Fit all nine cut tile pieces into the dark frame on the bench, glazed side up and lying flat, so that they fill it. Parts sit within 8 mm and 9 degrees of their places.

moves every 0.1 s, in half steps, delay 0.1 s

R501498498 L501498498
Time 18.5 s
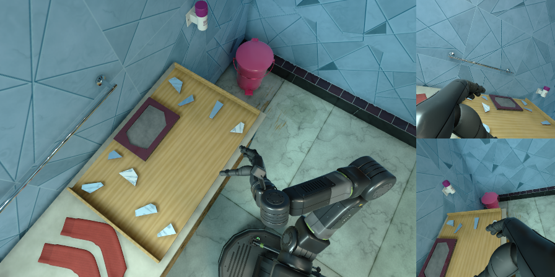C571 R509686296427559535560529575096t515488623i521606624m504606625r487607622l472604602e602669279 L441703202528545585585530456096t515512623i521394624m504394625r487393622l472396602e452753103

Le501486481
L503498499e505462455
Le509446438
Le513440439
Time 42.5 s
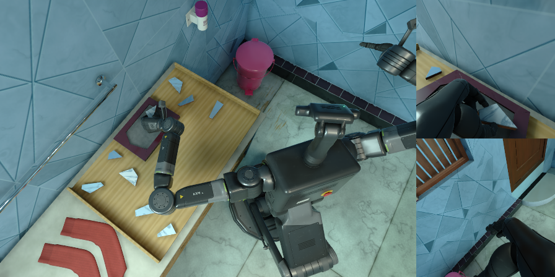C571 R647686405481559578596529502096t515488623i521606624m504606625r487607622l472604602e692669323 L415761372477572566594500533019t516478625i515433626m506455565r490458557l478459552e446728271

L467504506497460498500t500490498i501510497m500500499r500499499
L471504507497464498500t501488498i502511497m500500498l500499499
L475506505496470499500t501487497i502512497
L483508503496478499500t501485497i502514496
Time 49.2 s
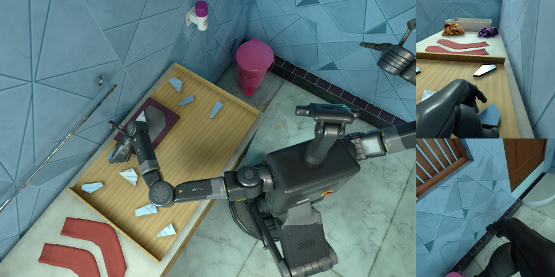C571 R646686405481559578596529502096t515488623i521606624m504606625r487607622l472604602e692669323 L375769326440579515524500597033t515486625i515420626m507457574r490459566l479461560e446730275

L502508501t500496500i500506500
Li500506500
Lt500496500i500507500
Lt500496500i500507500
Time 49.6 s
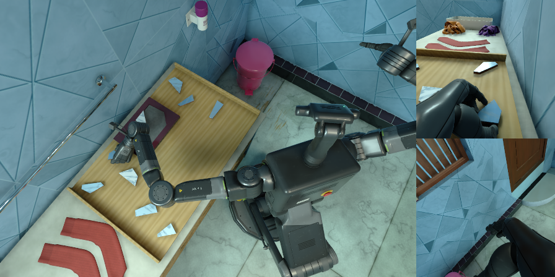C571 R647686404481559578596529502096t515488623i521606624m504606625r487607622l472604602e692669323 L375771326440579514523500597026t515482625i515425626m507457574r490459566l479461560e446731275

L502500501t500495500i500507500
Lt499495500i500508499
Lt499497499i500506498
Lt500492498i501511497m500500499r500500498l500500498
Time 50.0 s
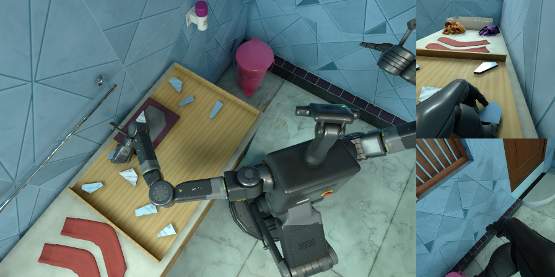C571 R647686404481559578596529502096t515488623i521606624m504606625r487607622l472604602e692669323 L375771325440579514523500597021t516479625i515430626m507457574r490459566l479461560e446731275

Lt501487497i502515496m500500497r500500497l501500497
L502498501t500485497i502516496
L503490499m500500497r500500497l501499497
L503480499500504500500t500485497m500500497r500500497
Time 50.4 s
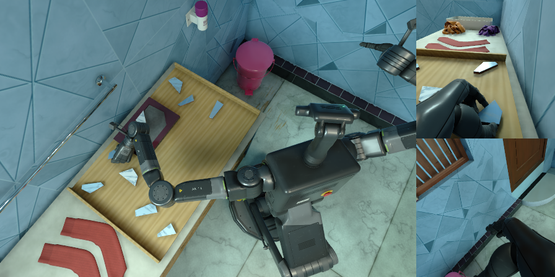C571 R647686405481559578596529502096t515488623i521606624m504606625r487607622l472604602e692669323 L375771326440579514523500597019t516479624i515432625m507457571r490460563l479461557e446731275

L506474502501510503500t500489498i501510498m500500497l501500498
L510474502502520504500t501493499i501506499m500500497r500500497l500500498
L514476500502530504500m500500497l500500498
L517480500504536505500m500500497r500499498
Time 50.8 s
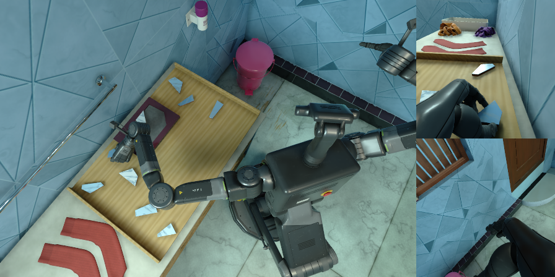C571 R646686405481559578596529501096t515488623i521606624m504606625r487607622l472604602e692669323 L376768326440578519530500595019t515479624i515432626m507457568r490460561l479461555e446729272

L516484501504540505500m500499498l500499499
L518486503505540503500
L517488504503542502500i501508498r500499499
L517490504503542502500i501507499
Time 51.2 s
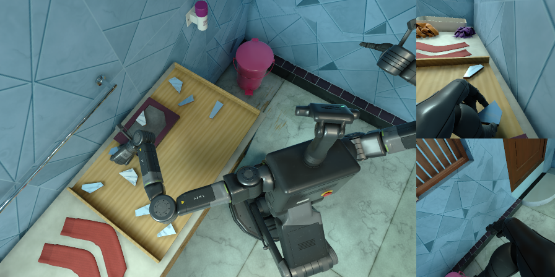C571 R646686404481559578596529502096t515488623i521606624m504606625r487607622l472604602e692669323 L380764327447575538557499582020t515479624i515432626m507456565r490459559l479459553e451722257

L515490503503540502500
L515490503506540502500t501492498i501507498e526482448
L515492503506540502500t501493499i501507498
L515492503504540501500t501492499i501508498
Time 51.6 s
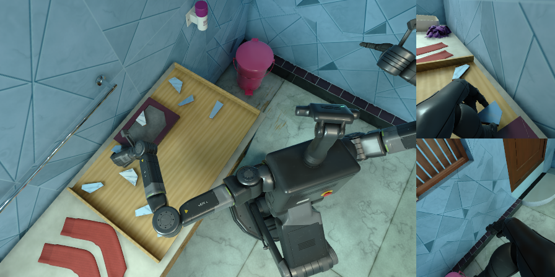C571 R646686404481559578596529502096t515488623i521606624m504606625r487607622l472604602e692669323 L383763329459573554578497562020t515479624i515432626m507456565r490458558l479459553e456718246

L515492506504540501500t501493499i501507499
L515492506504540501500
L514494505503542499500
L513494506503542499500t501491498i501509498l500499499
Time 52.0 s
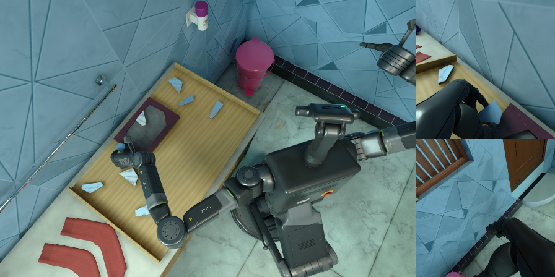C571 R646686404481559578596529502096t515488623i521606624m504606625r487607622l472604602e692669323 L386762330474572565591497541020t516479624i515432626m507456565r490458558l479459553e459715241

L514494507503542499500t501492499i501508498
L514496507503540499500t500493499r499499499
L514496507503540499500i501507498
L512494508501538498500e502492501
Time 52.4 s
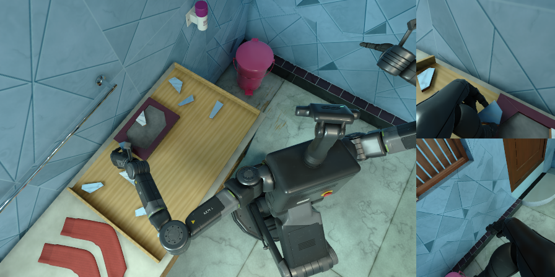C571 R646686404481559578596529502096t515488623i521606624m504606625r487607622l472604602e692669323 L390762331497570571599495509020t516479624i515432626m507456565r490458558l478458552e462710238

L512494508501538498500e498522496
L513496509501540498500l501501501e493548495
L513496509501542498500
L515496510500542500500
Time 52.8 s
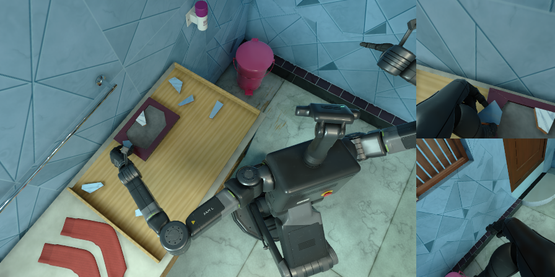C571 R647686404481559578596529502096t515488623i521606624m504606625r487607622l472604602e692669323 L393761332517570570598494482020t515479624i515432625m507456565r490457557l478459552e461717237

L515496513500542500500
L516496511498542499500
L516496511498542499500
L515496513497542501500
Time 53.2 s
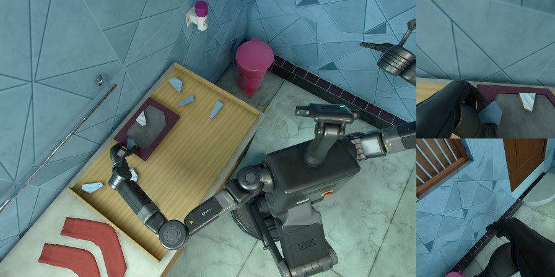C571 R647686404481559578596529502096t515488623i521606624m504606625r487607622l472604602e692669323 L396761334535569563590493458020t515479624i515432625m507456565r490457557l479459553e459723240

L515496513497542501500
L514498512497542501500
L515498510497540501500
L515498513497540501500
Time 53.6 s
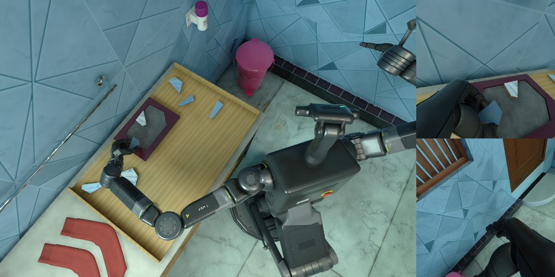C571 R647686404481559578596529502096t515488623i521606624m504606625r487607622l472604602e692669323 L399761336553570547572492431020t515479624i515432625m507456565r490457557l479459553e453726251

L515498513497540501500
L515500513497540501500
L516500511497540501500
L518500513497542501500
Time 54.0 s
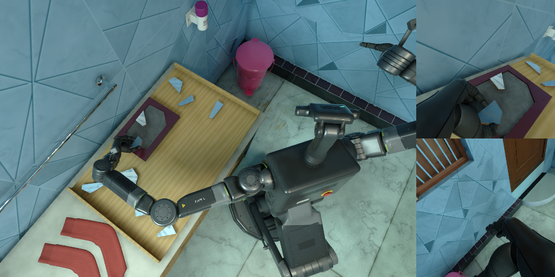C571 R646686404481559578596529502096t515488623i521606624m504606625r487607622l472604602e692669323 L403761337564571530550491414020t515479624i515432625m507456565r490457557l479459553e448726263

L518500513498542503500
L518502513498540503500
L516502511496536502500
L515502510497532501500
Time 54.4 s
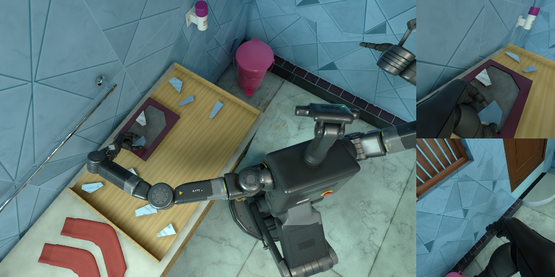C571 R646686404481559578596529502096t515488623i521606624m504606625r487607622l472604602e692669323 L406762339568572509523490403020t515479624i515432625m507456565r490457557l479459553e445727278

L512504508499526502500
L511506505499518502500t502492499r500501500
L506502502499510502500
hold
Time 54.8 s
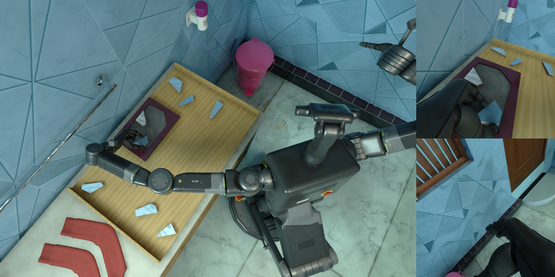C571 R646686405481559578596529501096t515488623i521606624m504606625r487607622l472604602e692669323 L408763340568573498508489401020t515479624i515432625m507456565r490457558l479459553e445727287

hold
L503498499
hold
hold
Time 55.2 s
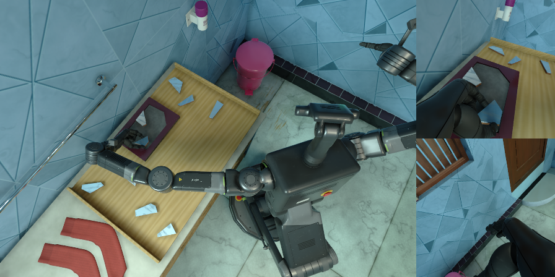C571 R646686405481559578596529502096t515488623i521606624m504606625r487607622l472604602e692669323 L408763340568573497507489401020t516479625i515432625m507456565r490458558l479459553e445727288

L503498499
L501502498499502497500
L502506497498502496500
L503508499t499493498
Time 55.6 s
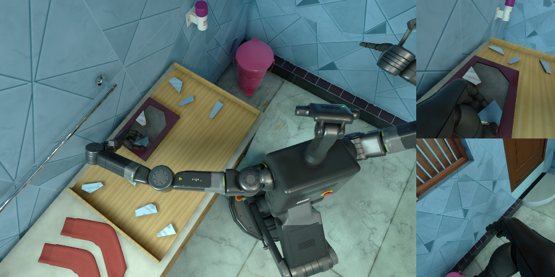C571 R646686404481559578596529502096t515488623i521606624m504606625r487607622l472604602e692669323 L408764340569572496506489401020t516479625i515432625m507456565r490458558l479459553e445727289

L501508498
L501506498
L502506497
L502506497
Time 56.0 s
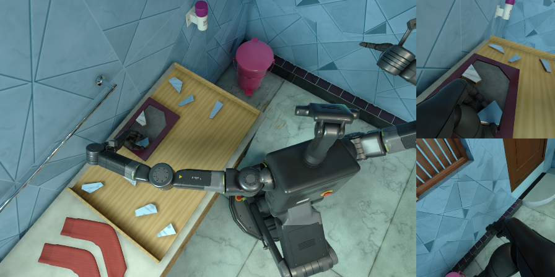C571 R646686405481559578596529502096t515488623i521606624m504606625r487607622l472604602e692669323 L408766339570572495506488401020t515479624i515432625m507456565r490458558l479459553e445728291

L501504498
hold
hold
hold
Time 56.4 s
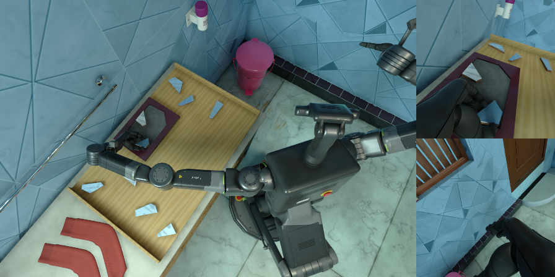C571 R646686405481559578596529502096t515488623i521606624m504606625r487607622l472604602e692669323 L408767339569572495506488401020t515479624i515432625m507456565r490458558l479459553e445729291

L503498499501500503500t501496500i500504500
Lt500499500i500501500
Lt500501500i500499500
L501496498499500497500t500502500i500499500
L503490499t500502500i500498500
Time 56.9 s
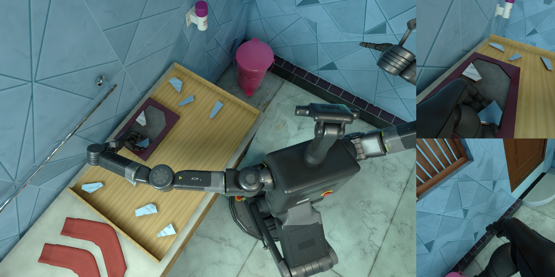C571 R646686405481559578596529502096t515488623i521606624m504606625r487607622l472604602e692669323 L408767339569572496506488401022t515480624i515431626m507456565r490458558l479459553e445729291

L504482498t500506500i500493500m500501503r500500502l500500502
L507470483501498498500t500509500i500488500m500501505
L512464465502496497500t500507500m500500506r501503504l501502503
L521470434503492495500m500500506r500503504l501502503
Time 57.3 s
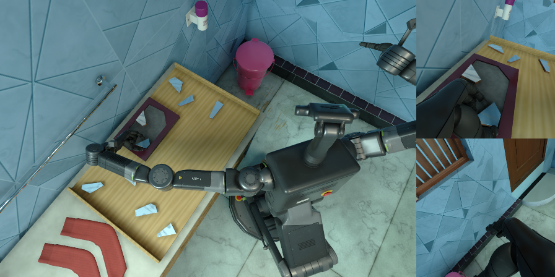C571 R646686405481559578596529501096t515488623i521606624m504606625r487607622l472604602e692669323 L409763337570571496506488401032t515486624i515422626m507457569r490458560l478460554e445727284

L531478410504490491500t500501500r500502504l501501503
L536486396505488489500l500500502
L537490394505488489500l500500502e533498375
L537494394506488492500m499500501r500499501
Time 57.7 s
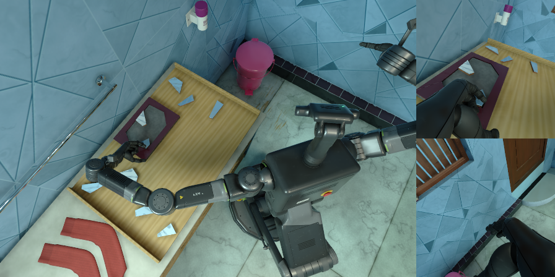C571 R646686404481559578596529502096t515488623i521606624m504606625r487607622l472604602e692669323 L415759319574567503513491401036t515489624i515418626m507457573r490461564l479461558e450726258

L537498397505488493500r500499501
L536498396503488495500r500499501l500500501
L536498396505490496500r500500501
L536500396503490499500r500500501
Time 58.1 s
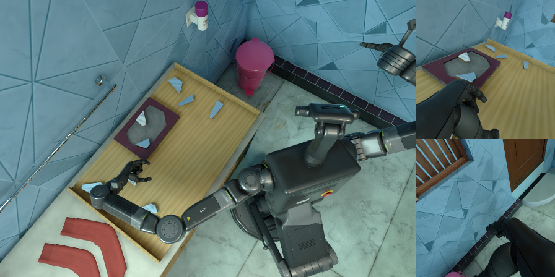C571 R647686404481559578596529502096t515488623i521606624m504606625r487607622l472604602e692669323 L421759301576564511520493402036t515489624i515418626m506457574r490460565l479461559e458726242

L536500399502490501500
L536500399502490504500
L536502399503490507500
L536504399502490508500
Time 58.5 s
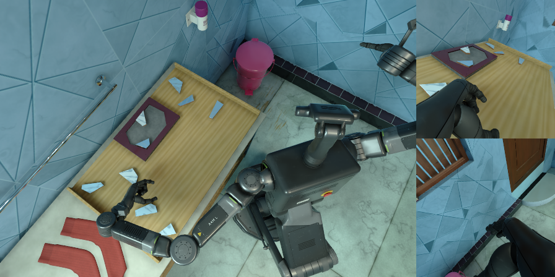C571 R647686404481559578596529502096t515488623i521606624m504606625r487607622l472604602e692669323 L429760277574564519528496404036t515489624i515418626m506457574r490460566l478461559e474726223

L536506399499490509500
L536506399498490510500
L537508401499490512500
L534510412499492512500
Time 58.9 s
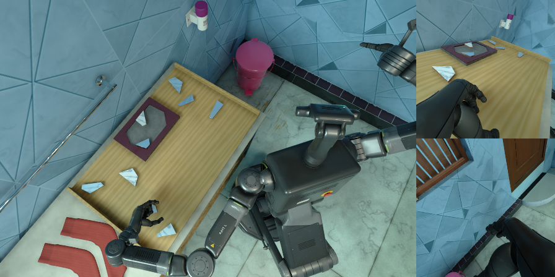C571 R647686404481559578596529502096t515488623i521606624m504606625r487607622l472604602e692669323 L436762256568570525536498407036t515489624i515418626m506457574r490460566l478461559e487727214

L529514423498492510500
L519516445497494508500
L514516466499496504500
L507510486
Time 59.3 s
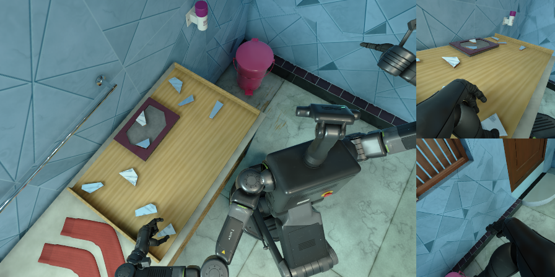C571 R647686404481559578596529502096t515488623i521606624m504606625r487607622l472604602e692669323 L441765241561574528541500409036t515489624i515418626m506457574r490460566l478461559e495729210

hold
hold
hold
hold
hold
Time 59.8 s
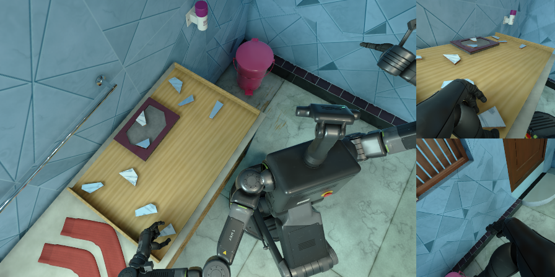C571 R647686404481559578596529502096t515488623i521606624m504606625r487607622l472604602e692669323 L442766240561574528541501409036t515489624i515418626m506457574r490460566l478461559e495729210

L499498504
hold
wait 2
L502512501499500502500t500495500i500505500
L501524503497500501500
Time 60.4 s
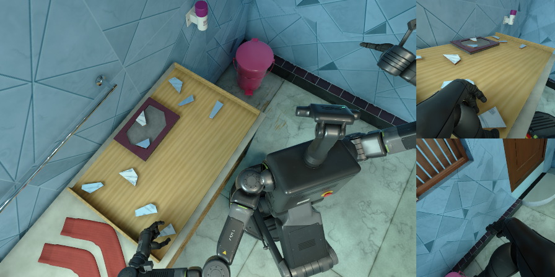C571 R647686404481559578596529502096t515488623i521606624m504606625r487607622l472604602e692669323 L441766240561574528541501409036t515489624i515418626m506457574r490460566l478461559e495729210

L501526503t500495500i500505500
L501518503t500496500i500506500
L502510501t500496500i500506500
Li500506500
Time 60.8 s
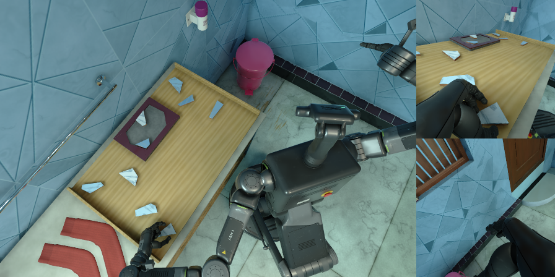C571 R647686404481559578596529502096t515488623i521606624m504606625r487607622l472604602e692669323 L441771240561574527541500409028t515483624i515424626m506457574r490460566l478461559e495731210

Lt500496500i500506499
Lt500496500i500507499
Li500506500
Lt499496500
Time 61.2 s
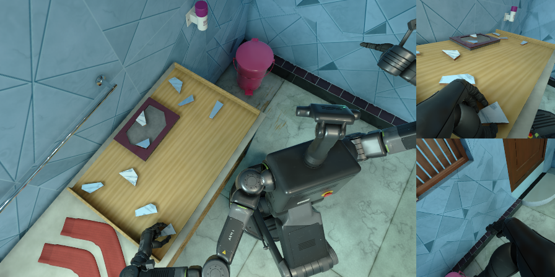C571 R647686404481559578596529502096t515488623i521606624m504606625r487607622l472604602e692669323 L441772240561574527541500409021t516480624i515431625m506457574r490460566l478461559e495731210

Lt499496500i500504500
Lt500498500i500503499
Lt500493499i501508498m500500499r500500499l501499499
L501498503t500488497i501513496m501500497r500500497l501500497
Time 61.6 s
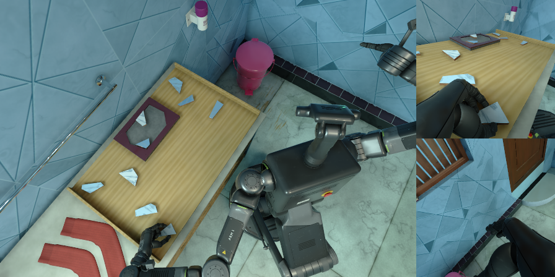C571 R647686404481559578596529502096t515488623i521606624m504606625r487607622l472604602e692669323 L441771240561574527541500409019t516478625i516432626m506457574r490460566l478461559e495731210

L501490503t500486497i501514496
L500478507t500487497i501512497m500500497r500500497l501500497
L493468524501498498500t500492499i501508499m500500497r500500497l501500497
L483462546503496495500t500494499i501506499m500500497
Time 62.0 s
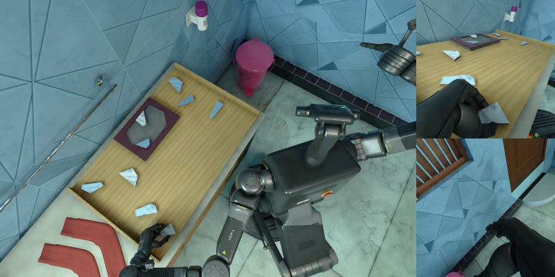C571 R647686404481559578596529502096t515488623i521606624m504606625r487607622l472604602e692669323 L441770241561574527541500409017t515477624i515434625m507457571r490460563l479461557e495731210

L469466576506496492500t500493499i501507499m500500497r500500497l500500498e471488514
L462472598507494490500t501491498i501509497m500500497l500499498e463492518
L458478610508492491500t501490498i501510497m500500497r500499497e458498522
L458480610507490493500t501488498i502512497m500500497l500499498
